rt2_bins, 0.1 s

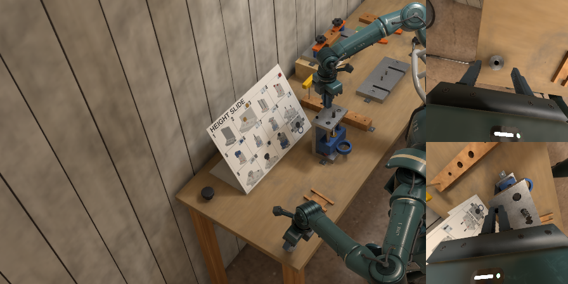R 481 -38 198, 0 -1 -100, -94 33 0, 8. L 322 443 60, 31 -1 -95, -1 -100 0, 66. Base. Camera -235 1193 1531, 52 -46 -72, -77 -62 -15

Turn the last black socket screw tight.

0 128 128 128 128 128 169 201 128 128 128 128 128 128 102 128 128 128
